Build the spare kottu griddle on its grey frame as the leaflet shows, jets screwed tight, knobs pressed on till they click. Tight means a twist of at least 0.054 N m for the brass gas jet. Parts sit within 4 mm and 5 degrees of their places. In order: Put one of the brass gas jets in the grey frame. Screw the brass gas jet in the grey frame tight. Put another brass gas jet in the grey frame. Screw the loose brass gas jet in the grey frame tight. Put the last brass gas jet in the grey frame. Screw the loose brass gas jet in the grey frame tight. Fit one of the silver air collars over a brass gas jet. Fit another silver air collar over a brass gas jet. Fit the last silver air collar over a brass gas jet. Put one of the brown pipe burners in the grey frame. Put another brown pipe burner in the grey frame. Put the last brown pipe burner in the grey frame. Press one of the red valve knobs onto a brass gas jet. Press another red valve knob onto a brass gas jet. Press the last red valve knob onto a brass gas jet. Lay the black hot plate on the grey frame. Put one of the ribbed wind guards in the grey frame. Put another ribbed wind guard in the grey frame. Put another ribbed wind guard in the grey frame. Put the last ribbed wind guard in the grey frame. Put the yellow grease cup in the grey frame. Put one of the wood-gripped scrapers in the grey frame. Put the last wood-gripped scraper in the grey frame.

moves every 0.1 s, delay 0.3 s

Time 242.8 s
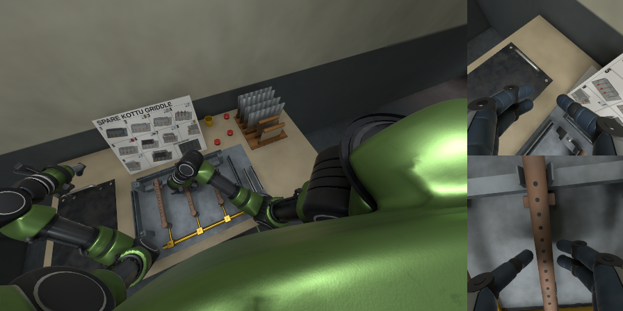C561 R447671302499600500592501538031t500475645i512524647m488524646e533652275 L361627298454583531548494588030t500524645i512477647m488477647e423650238

R523469565500514499500
R526476572500516500500
R527484575501517500500
R528489577501518500500
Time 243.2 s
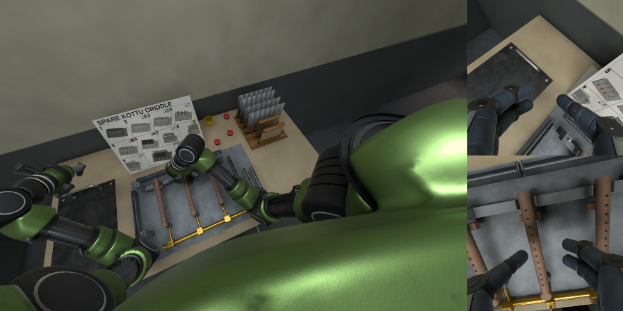C561 R451657315500600499596500527045t500468645i512531647m488530646e527650282 L361627298454583531548494588030t500524645i512477647m488477647e423650238

R528494577501518499500
R527497577501519499500
R527501577501519500500
R527504577501519500500
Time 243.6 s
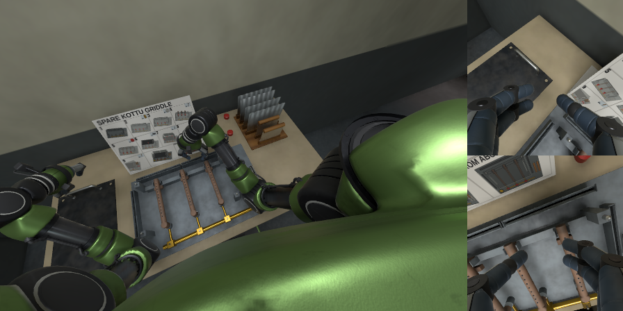C561 R460651341499600499600501508045t500468645i512531647m488531646e524647293 L361627297454583531548494588030t500524645i512477647m488477647e423650238

R527507577501519500500
R527509577501519500500
R526512577501519500500
R526515576501519500500
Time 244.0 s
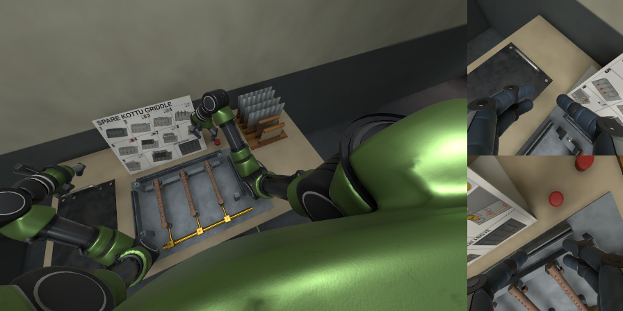C561 R469652367500600499599500485045t500468645i512531647m488531646e524643305 L361627297454583531548494588030t500524645i512477647m488477647e423650237

R526519575501518500500
R526522574501518500500
R525527572502517500500
R523532570502516500500
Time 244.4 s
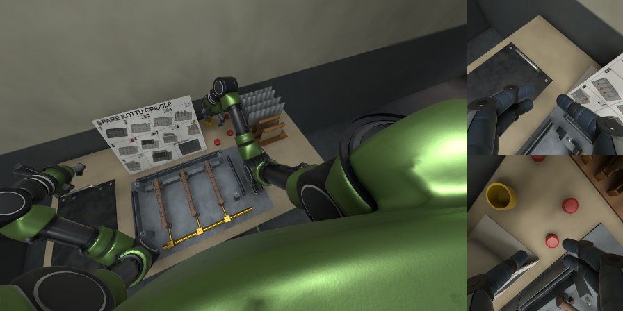C561 R477656393500600499593500464045t500468645i512531647m488531646e526636318 L361627297454583531548494588030t500524645i512477647m488477647e423650237

R520536558502513499500
R515537542501510500500
R508530524501507500500
R504518510
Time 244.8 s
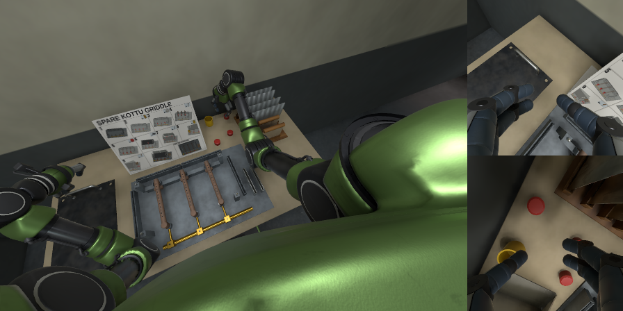C561 R485665418500600499584500446045t500468645i512531647m488531646e527626330 L361627297454583531548494588030t500524645i512477647m488477647e423650237

hold
hold
Rt500499500
hold
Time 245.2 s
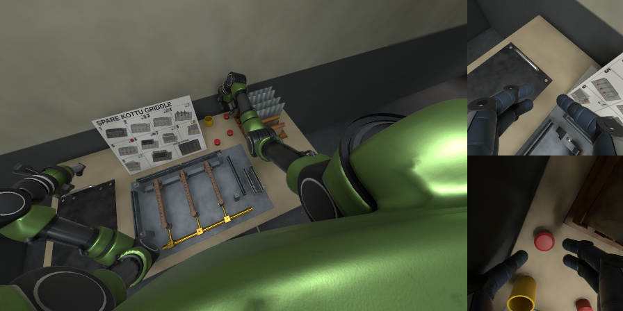C561 R489674427500600499580500440045t500469645i512531647m488531646e527623334 L361626297454583531548494588030t500524645i512477647m488477647e423650237

R498508499
R496519499500500499500t500500501i500499500
R496530499t500505500i500495500m500496500
R496534500
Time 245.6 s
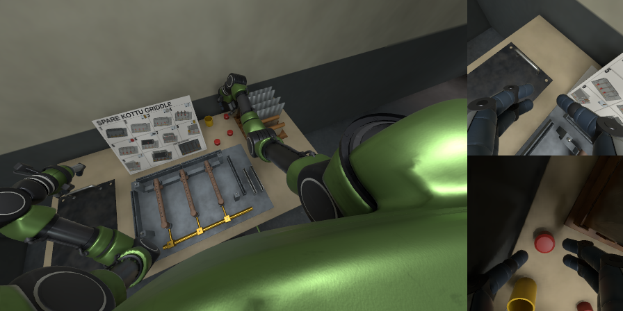C561 R489675427499600500580501440045t500469645i512531647m488531646e527624333 L361627297454583531548494588030t500524645i512477647m488477647e423650237

R498527500t500506500i500495500
R500515499t500505500i500495500m500496501
Rt500505500i500495500m500496501
Rt500505500i500495500m500496500
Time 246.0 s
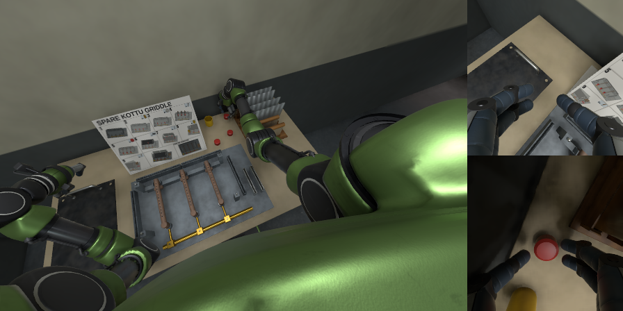C561 R488684427500600500580500440036t500474645i512527647m488528646e527623334 L361627297454583531548494588030t500524645i512477647m488477647e423650237

R501501498t500501500i500499500m500494500
Rt500506498i500495499m500495499
Rt500516494i500487496m500488496
Rt500525489i500480493m500481493
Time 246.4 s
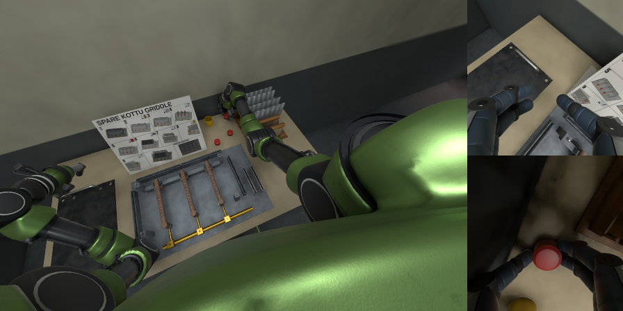C561 R488686427500600500580500440030t500477646i512524647m488525647e527623334 L361627297454583531548494588030t500524645i512477647m488477647e423650237

R500494498t500526488i500479492m500479492
R500483498i500478492
R502467493t500523490
R505452487m500479492
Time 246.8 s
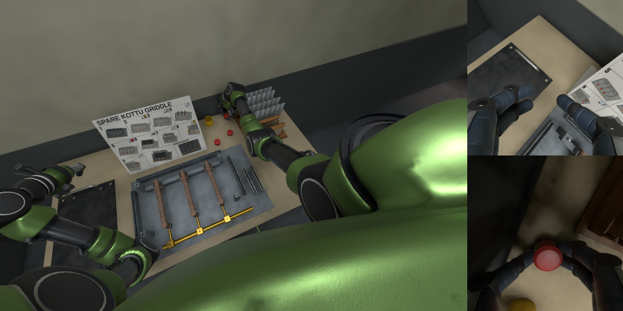C561 R488686427500600500580500440025t500481644i512522647m488523646e527623334 L361627297454583531548494588030t500524645i512477647m488477647e423650237

R509444478
R512440472
R514441468
R515442466
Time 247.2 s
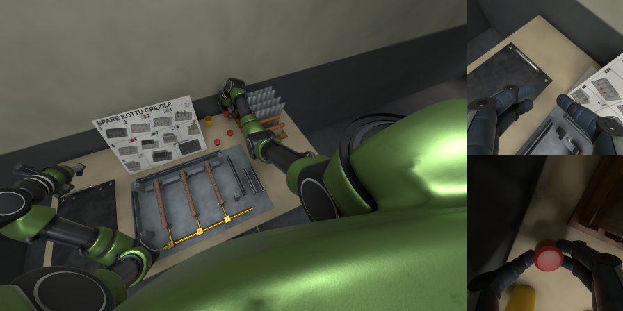C561 R488675425500600500580500440025t500481644i512522647m488523646e528627330 L361627297454583531548494588030t500524645i512477647m488477647e423650237

R514449469
R512459474
R508473482
R504486490
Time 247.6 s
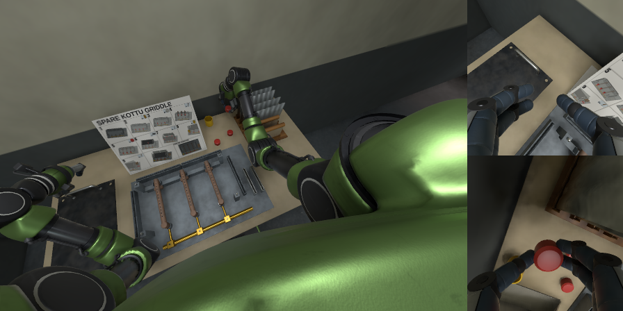C561 R493655414500600501580501440025t500481644i512522647m488523646e530632325 L361627297454583531548494588030t500524645i512477647m488477647e423650237

hold
hold
hold
R501498499 L501498499
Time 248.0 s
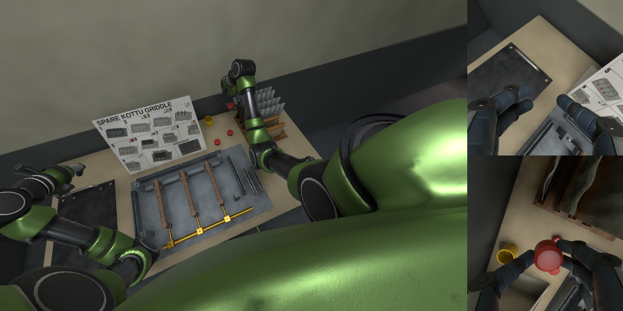C561 R495647409500600500580500440025t500481644i512522647m488523646e530632325 L361627297454583531548494588030t500524645i512477647m488477647e423650237

R501493499e500494501 L501494499e500494501
R501485499e500486501 L501486499e500486501
R500476499e499477501 L501476499e498478501
R500469499e499472502 L501469499e496473503
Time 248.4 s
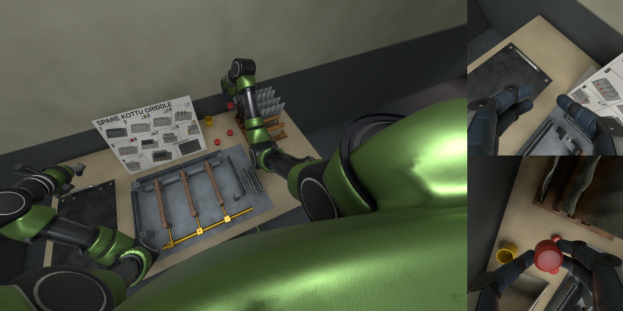C561 R495647409500600500580500440025t500481644i512522647m488523646e530632325 L361626297454583531548494588030t500524645i512477647m488477647e423650237

R500468499e499471502 L501467499e495472503
R501470499e499472502 L500471499e498472502
R501472499e500473501 L500473499e499473501
R501475499e500474500 L500476499e502474499
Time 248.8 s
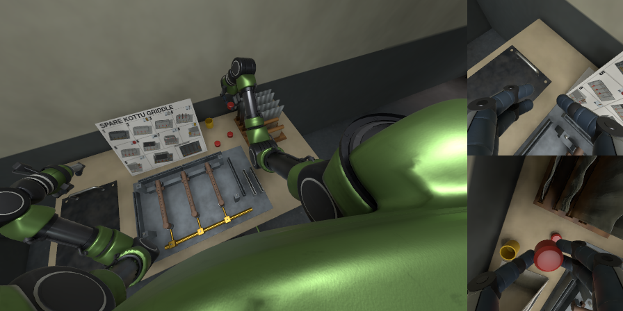C561 R495645409500600500580500440025t500481644i512522647m488523646e530630325 L361625297453583531548494588030t500524645i512477647m488477647e422648238

R501482499e500477498 L501482499e505478497
hold
hold
hold
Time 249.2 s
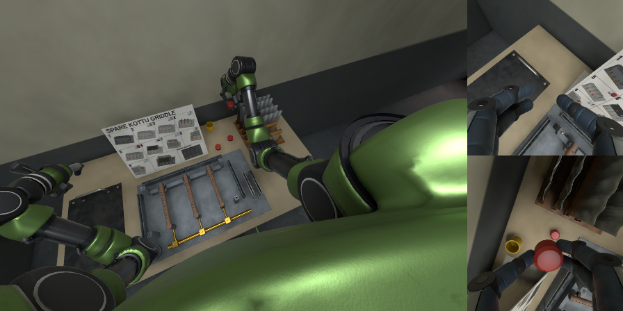C561 R495645409500600500580500440025t500481644i512522647m488523646e530631325 L361625297454583531548494588030t500524645i512477647m488477647e422649238

hold
hold
hold
R498501488500498500500
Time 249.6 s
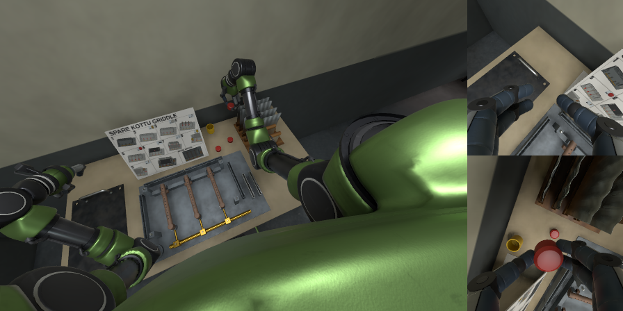C561 R495647409500600500580500440025t500481644i512522647m488523646e530632325 L361627297454583531548494588030t500524645i512477647m488477647e423650237

R496505475500496500500t500522491i500477491m500478492
R491510455500493500500
R488514441500490500500
R486516430500488500500
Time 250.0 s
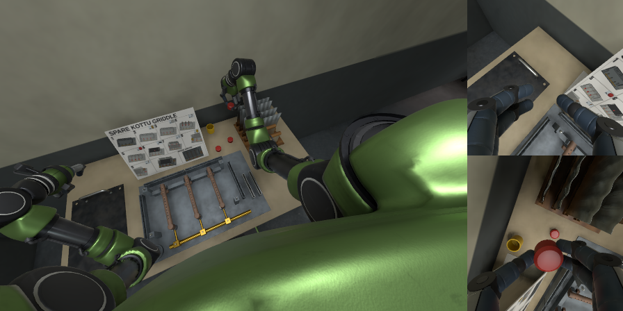C561 R495647407500600500580500441025t500481644i512522647m488523646e530634323 L361627297454583531548494588030t500524645i512477647m488477647e423650237

R485517426500487500500
R485518425500486500500
R485519425500485500500 L501499499
R485519425499484500500
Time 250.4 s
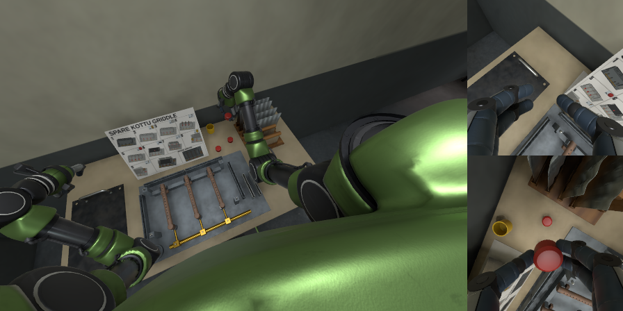C561 R491652388500600501587500450025t500481644i512522646m488523646e531643307 L361627297454583531548494588030t500524645i512477647m488477647e423650237

R485519424499484500500
R485519425499484500500
R485519425499484500500
R485519425499483500500
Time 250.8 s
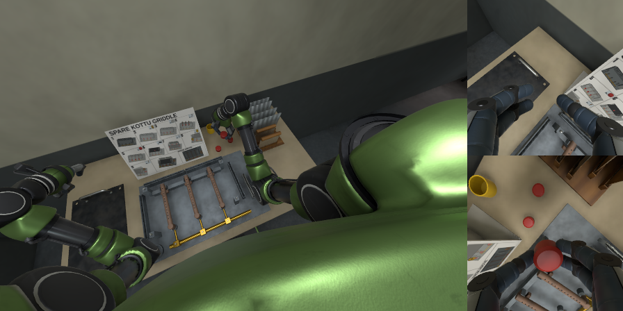C561 R485658362500600501594500466025t500481644i512522646m488523646e535650289 L361627297454583531548494588030t500524645i512477647m488477647e423650237

R485519425499483500500
R485519425499483501500
R485519426499483501500
R485519425499484501500
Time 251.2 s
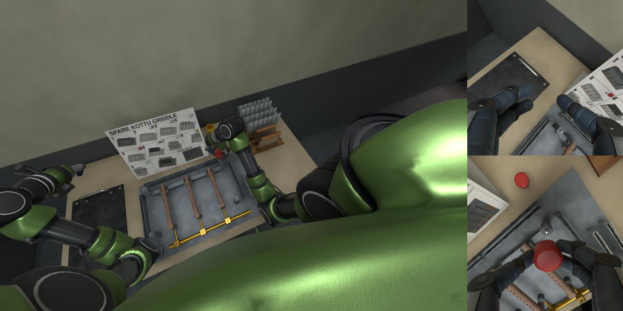C561 R480665337501600501599499485025t500481644i512522646m488523646e543653272 L361627298454583531548494588030t500524645i512477647m488477647e423650238

R485520426499484500500
R485521425499484500500
R485521426499484500500
R485522426499485501500
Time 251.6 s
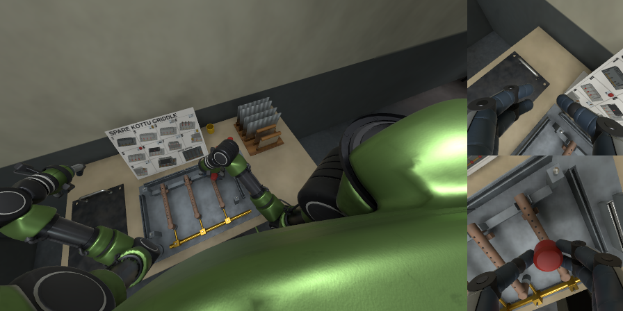C561 R475672312501600501600499505025t500481644i512522646m488523646e554653262 L361627298454583531548494588030t500524645i512477647m488477647e423650238

R485523426499486501500
R485524427499487501500
R485525429499488501500
R488525441499490501500
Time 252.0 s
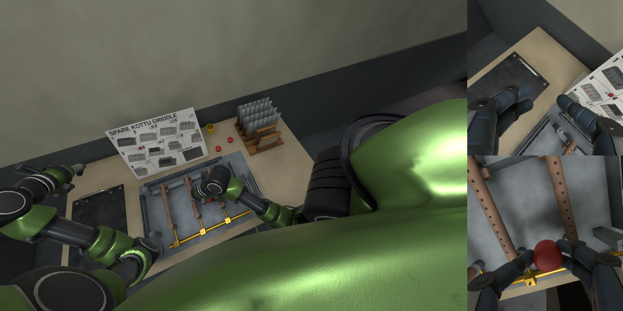C561 R469679287501600501597499523025t500481644i512522646m488523646e563652263 L361627298454583531548494588030t500524645i512477647m488477647e423650238

R491524456499492501500
R495516475499495501500
R497508488
hold
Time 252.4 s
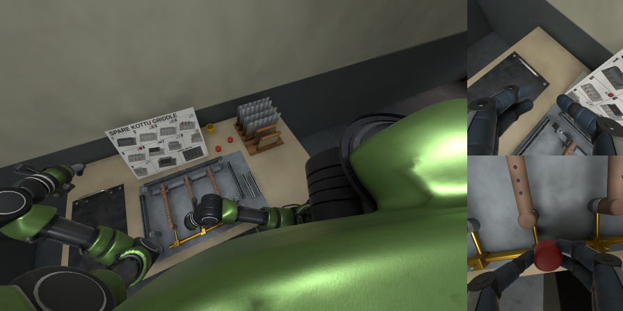C561 R465687265500600502593499536025t500481644i512522646m488523646e565652268 L361627298454583531548494588030t500524645i512477647m488477647e423650238

R500500498499500500500
R501500499
Rt500525489i500475489m500476490
R501504499499500500500t500527487i500473488m500474489
